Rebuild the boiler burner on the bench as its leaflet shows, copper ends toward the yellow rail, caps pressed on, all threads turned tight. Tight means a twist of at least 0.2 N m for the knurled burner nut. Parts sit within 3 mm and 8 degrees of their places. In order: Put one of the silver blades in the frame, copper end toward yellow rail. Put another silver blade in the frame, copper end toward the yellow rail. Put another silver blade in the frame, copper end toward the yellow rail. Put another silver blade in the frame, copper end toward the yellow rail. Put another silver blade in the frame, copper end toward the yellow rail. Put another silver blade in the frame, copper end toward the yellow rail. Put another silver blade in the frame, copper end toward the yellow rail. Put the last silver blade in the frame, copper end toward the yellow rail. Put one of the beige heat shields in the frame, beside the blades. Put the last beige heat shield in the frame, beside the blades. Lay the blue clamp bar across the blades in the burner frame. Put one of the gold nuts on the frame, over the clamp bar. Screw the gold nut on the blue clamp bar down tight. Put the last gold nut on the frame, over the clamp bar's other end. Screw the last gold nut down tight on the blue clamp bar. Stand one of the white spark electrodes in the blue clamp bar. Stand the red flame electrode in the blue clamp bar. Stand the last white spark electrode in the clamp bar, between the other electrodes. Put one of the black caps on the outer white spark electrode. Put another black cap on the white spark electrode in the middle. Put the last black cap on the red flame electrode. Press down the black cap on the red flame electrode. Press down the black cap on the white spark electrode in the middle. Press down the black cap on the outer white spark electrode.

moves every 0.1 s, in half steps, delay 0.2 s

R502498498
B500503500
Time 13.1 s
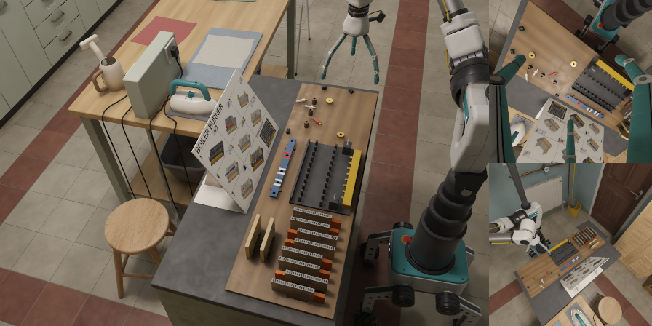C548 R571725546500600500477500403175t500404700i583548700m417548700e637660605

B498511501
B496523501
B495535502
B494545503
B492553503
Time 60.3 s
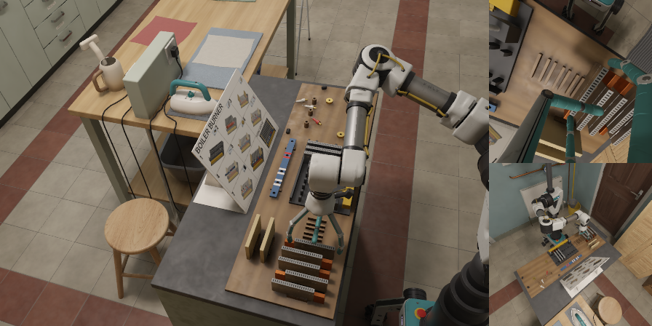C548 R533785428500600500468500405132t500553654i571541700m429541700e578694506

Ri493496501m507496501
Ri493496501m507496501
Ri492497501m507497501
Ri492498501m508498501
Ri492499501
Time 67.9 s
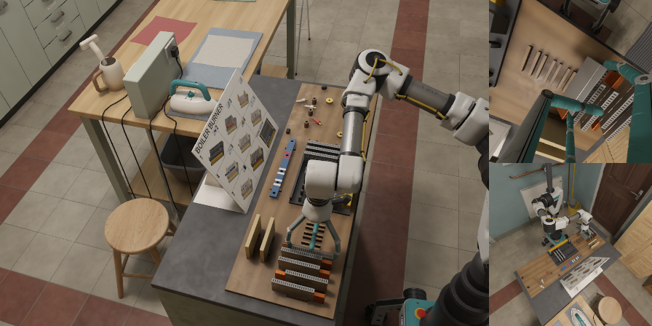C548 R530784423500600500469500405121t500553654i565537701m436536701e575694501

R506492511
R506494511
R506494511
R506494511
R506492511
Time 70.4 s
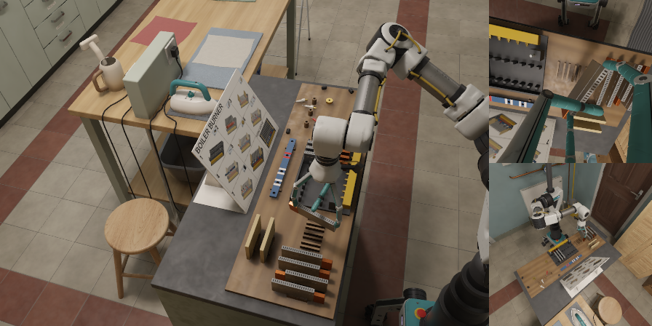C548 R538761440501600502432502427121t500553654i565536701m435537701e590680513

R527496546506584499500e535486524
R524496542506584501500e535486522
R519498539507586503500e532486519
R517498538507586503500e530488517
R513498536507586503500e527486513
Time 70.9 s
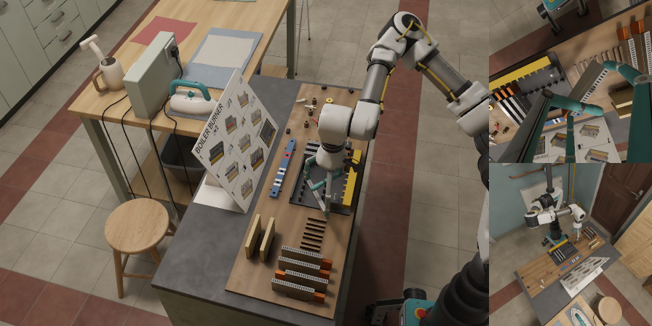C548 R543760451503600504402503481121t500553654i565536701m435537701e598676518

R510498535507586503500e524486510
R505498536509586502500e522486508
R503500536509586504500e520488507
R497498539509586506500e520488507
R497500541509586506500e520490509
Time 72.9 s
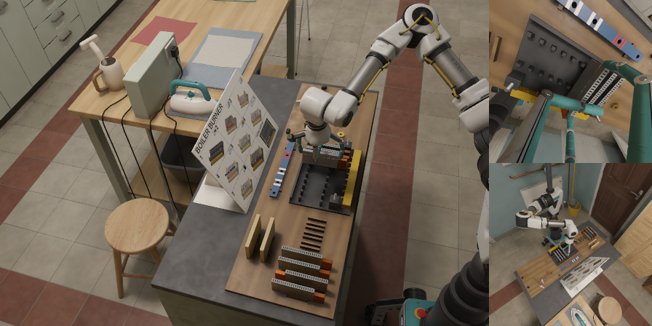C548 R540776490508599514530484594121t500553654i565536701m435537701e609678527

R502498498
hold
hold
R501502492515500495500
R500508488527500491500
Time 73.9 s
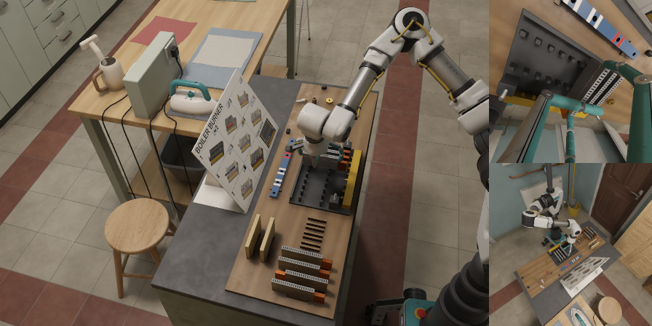C548 R540778489512596527529471591121t500553654i565536701m435537701e602676521

hold
R502500498
R502504498502500498500
R504508499
R502510500
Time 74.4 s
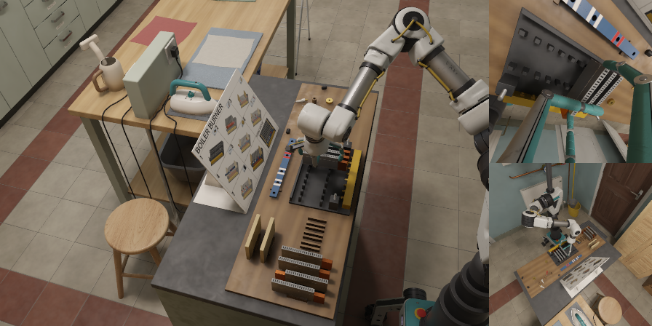C548 R540778490512596527529471591121t500553654i565536701m435537701e601676521

R502510500502498500500
R502508498
R502508498
R500506498
R500506498
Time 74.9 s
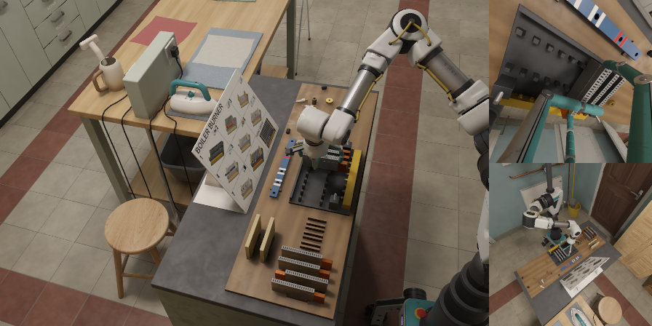C548 R540781490513595528528470591121t500553654i565536701m435537701e600677520

R500508498
R502510498
R504510497500500502500
R504510497501500504500e500520512
R504510497e501526516
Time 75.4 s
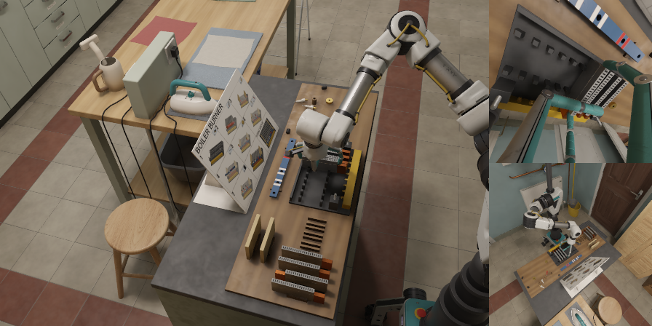C548 R540783490512595528528470591121t500553654i565536701m435537701e599678521

R504510497503502504500e501526516
Re500520510
R501502496
R502500498500500500500
R502498498
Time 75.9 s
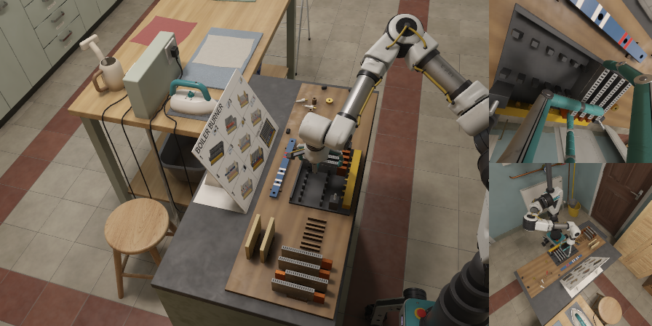C548 R540785490511595529530469590121t500553654i565536701m435537701e599682523

hold
hold
Ri503502500m497502500
Ri504502500m496502500
Ri504502500m496502500
Ri504503499m496503499
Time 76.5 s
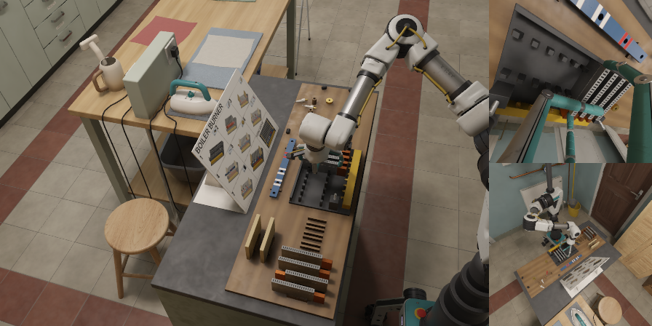C548 R540785490511595528529470591125t500553654i567538701m433538701e599682523

R502498498i504503499m496503499
hold
Rm499501499
hold
hold
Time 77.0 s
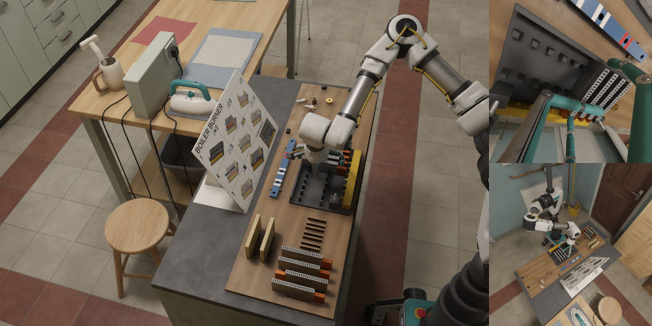C548 R540786490511595528529470591132t500553654i572541700m428541700e599682523

R501482496
R501464494500498500500
R500446478497486496500
R502440457495470493500
R502452433492450487500
R501468416489438486500e480488477
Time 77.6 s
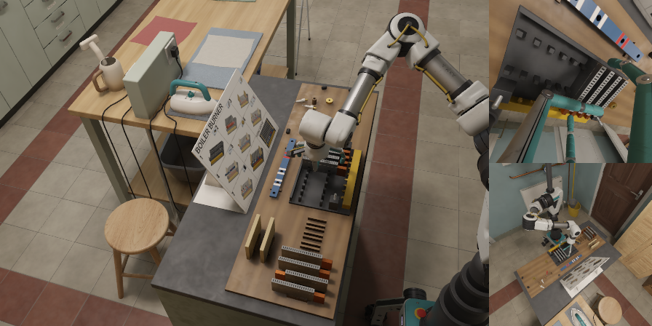C548 R540780488510595528525470592132t500553654i572541700m429541699e600679522

R502482412487428482500e473494474
R503488416485422482500e473500476
R506492424485418482500
R505492430485416482500
R507492436485416484500
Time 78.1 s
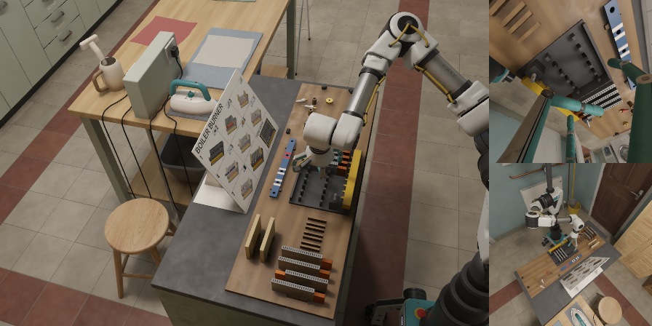C548 R540774471509597524475479594132t500553654i572541700m429541699e595678517

R506492442485416484500
R504492446485414486500e487518498
R501492451485412486500e489514498
R498494454486412488500e489514498
R494494456486412488500
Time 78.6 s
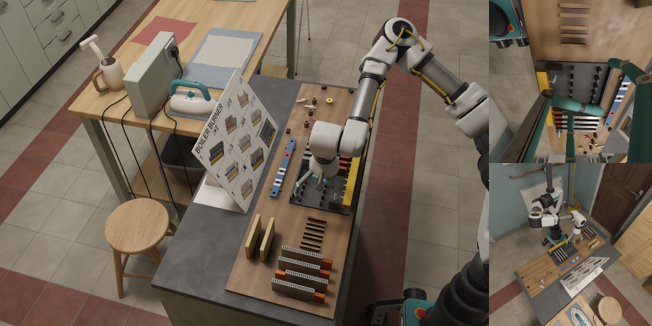C548 R541773458506598518422493562132t500553654i572541700m429541699e591680515

R490494457486412490500
R488496457488412490500
R484496458488412492500
R480496457489412494500e480522489
R476498456489412496500e479520488
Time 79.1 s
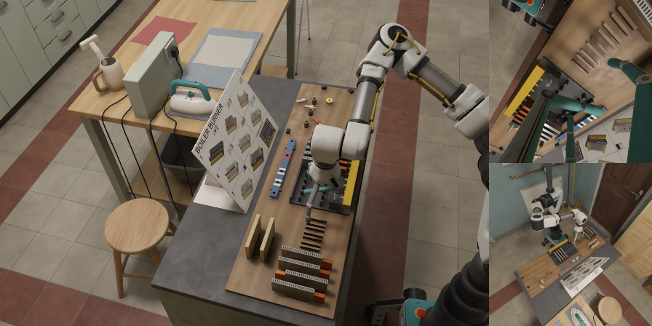C548 R539773449504599512400504501132t500553654i572541700m429541699e588685513

R471498452489412496500e476518482
R468500445489412498500
R463500442489414498500
R462502436492418499500
R461502432492424499500
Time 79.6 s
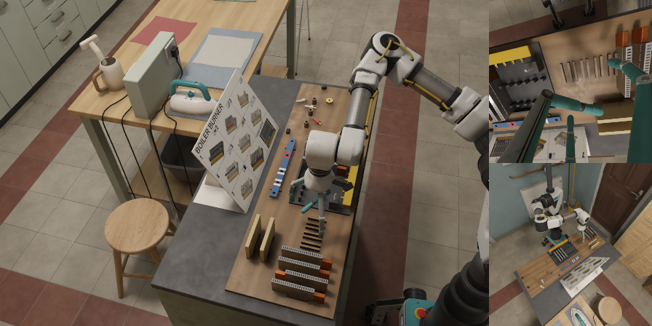C548 R532773439502600506421505439132t500553654i572541700m429541699e582689509

R463510430492432501500
R468518435494444501500e466522457
R477528451496460503500
R487530472498474502500
R496524487
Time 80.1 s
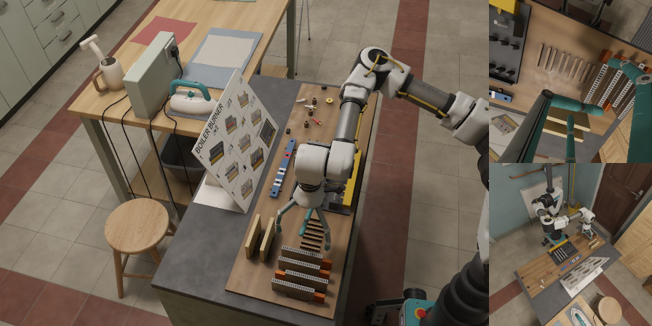C548 R525775426501600501458502409132t500553654i572541700m429541699e575693501

hold
hold
hold
hold
hold
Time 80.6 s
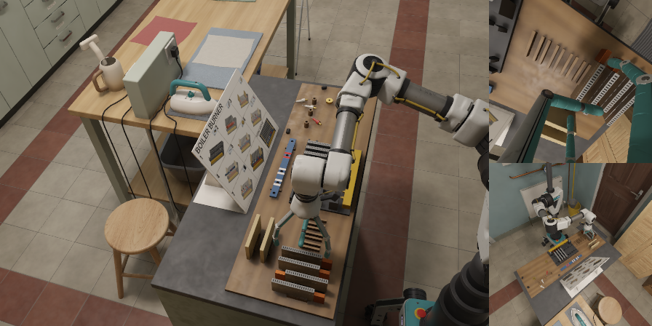C548 R523779422500600500469500405132t500553654i572541700m429541699e573696498

R502508498
R502520498498500500500
R502528498
R502528498
R502518498
hold
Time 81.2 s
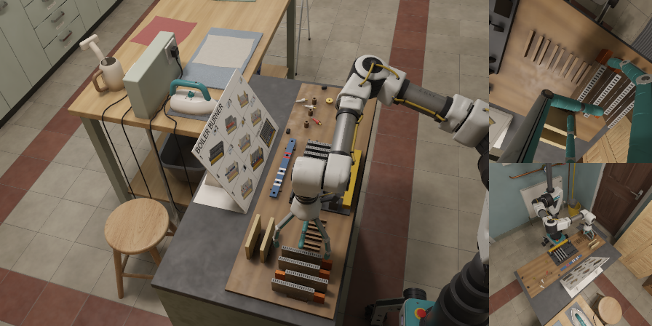C548 R523783422500600500469500405132t500553654i572541700m429541699e572698499

hold
R502498498
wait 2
Ri493496502m507496502
hold
Ri493496502m507496502
Ri493496501m507496501
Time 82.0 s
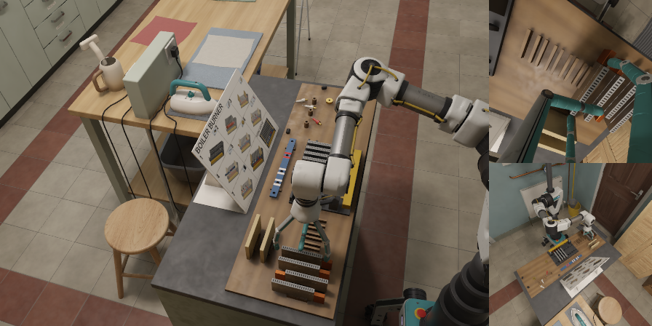C548 R523785422500600499469499405131t500553654i571540700m430541700e572699499

Ri492497501m507496501
Rm507496501
Rm507497501
Rm507498501
hold
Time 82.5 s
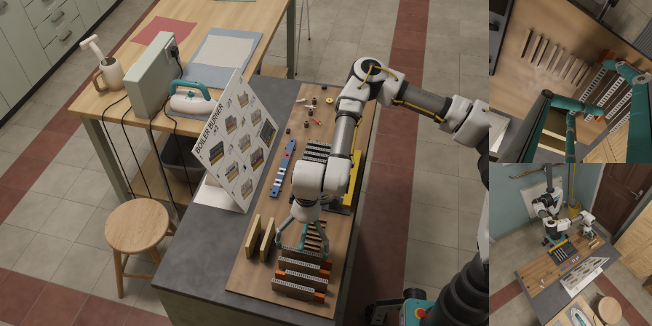C548 R523784422500600499469499405121t500553654i565536702m436535702e572699499

Rm507499501
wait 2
R502484498
R502466498
R502438498
R504418501e513460502
R508402519e523452514
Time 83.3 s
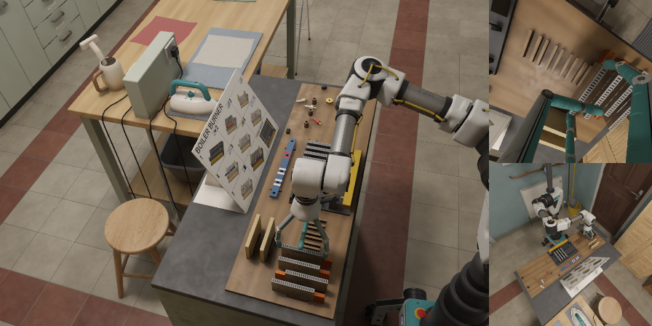C548 R523780422500600499469499405121t500553654i565536702m436536702e573697499

R514396544e536450532
R523420581502500498500
R533454612
R536482632
R540492639502500498500e583512599
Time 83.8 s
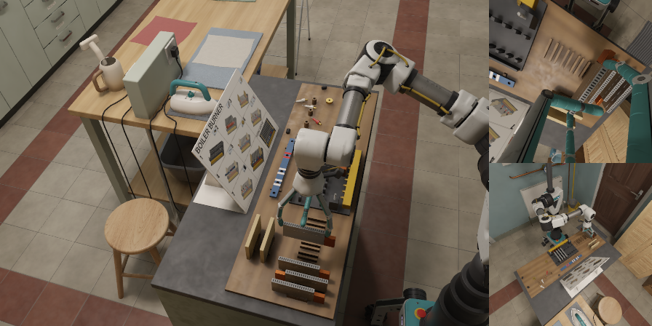C548 R526763434500600500469500405121t500553654i565536702m436536702e581689508

R540496639504500497500e583512588
R540496639e584514580
R539498637503500495500e585522576
R539496637504500497500e588526571
R539496637504500497500e589528565
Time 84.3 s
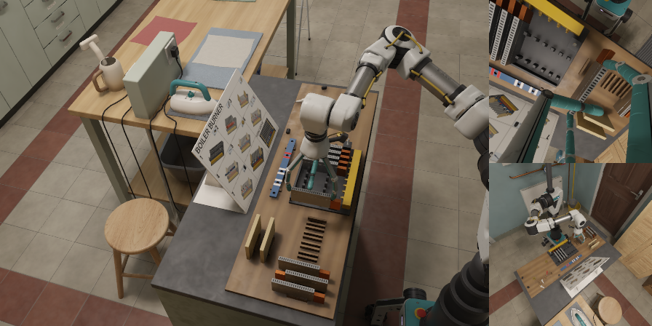C548 R534762465502600501469501405121t500553654i565536702m436536702e599692527

R539498637504500497500e588526557
R536502632e584526550
R534514620
R526536587
R518556552502500498500
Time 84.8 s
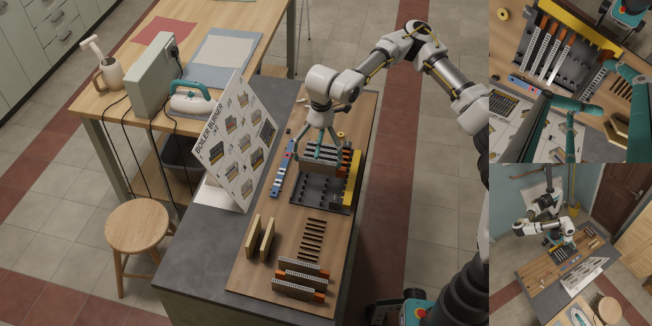C548 R542763494503600502469503405121t500553654i565536702m436536702e618698540

R508558523
R503546506
R502526500
R502510498502500502500
hold
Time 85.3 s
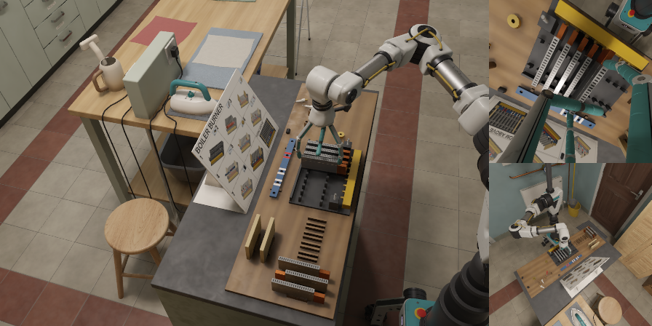C548 R544774502504600503469504405121t500553654i565536702m436536702e622703542

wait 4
R501496496
hold
hold
R501498496498500500500
R501502494
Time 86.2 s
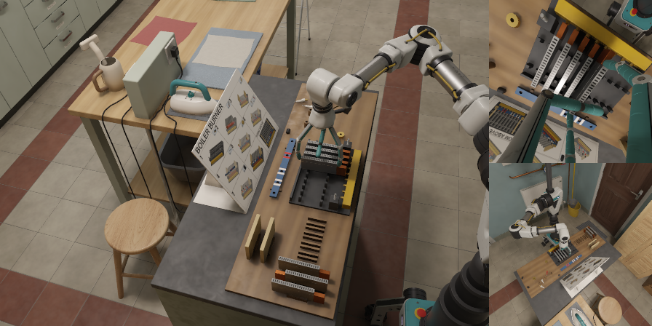C548 R544774502504600503469504405121t500553654i565536702m436536702e622703542

R501506496496502501500
R501508496
R502510498
R502508498
R502508498
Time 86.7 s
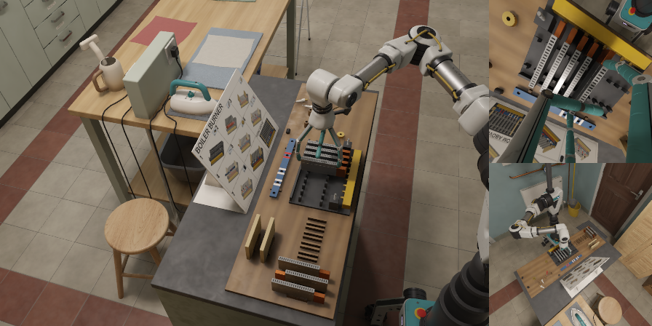C548 R544776501503600501468503405121t500553654i565536702m436536702e622704543

R500506498
R500506498
R500508498
R502510498500500502500
R503510495
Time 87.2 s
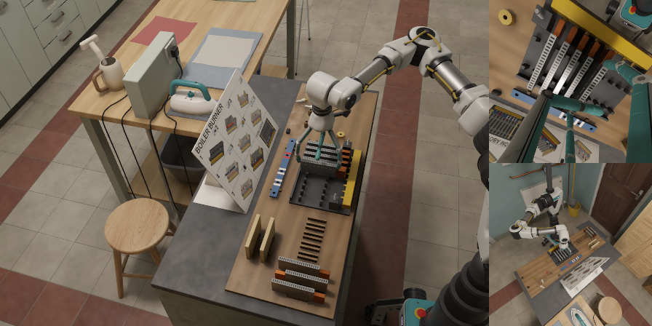C548 R543778501503600501468502405121t500553654i565536702m436536702e622705543

R505510495501500504500
R503510495
R504510497
R504506497500500502500
hold
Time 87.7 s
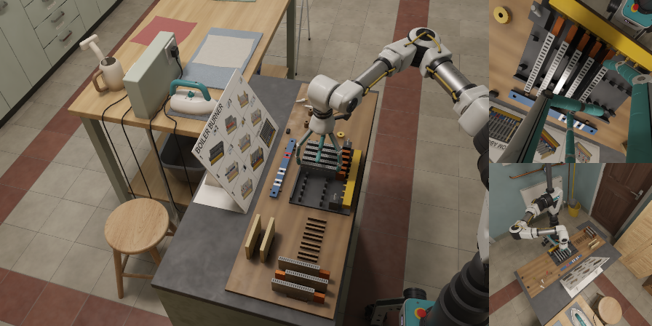C548 R544781501502600502468502405121t500553654i565536702m436536702e623707543

hold
hold
Ri503502500m497502500
Rm496502500
Ri504502500m495503500
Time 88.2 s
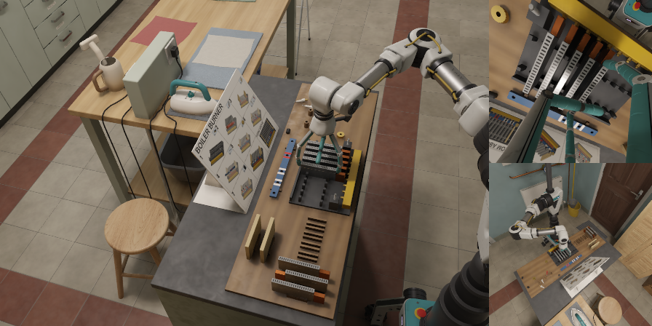C548 R544782501501600502468502405121t500553654i566536702m436536702e624707543

Ri504503499m495503499
Ri504503499m495504499
Ri502503498m497503498
hold
hold
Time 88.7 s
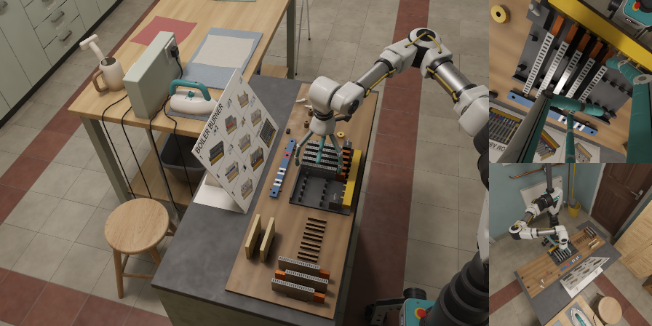C548 R544782501501600502468502405130t500553654i571540701m430540701e624707543

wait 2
R502482498e500490500
R499466492e499480496
R495448472e488474492
R488444447
R478456413
